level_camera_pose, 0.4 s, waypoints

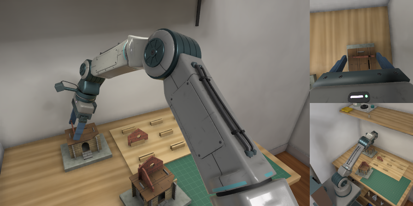R -285 472 612, -38 90 -19, -45 0 89, 91. Base. Camera 592, 0 51 86, 100 -1 0
R429618403462590481455500589091 B500500500

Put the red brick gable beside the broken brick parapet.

R439607405459590487470500595091
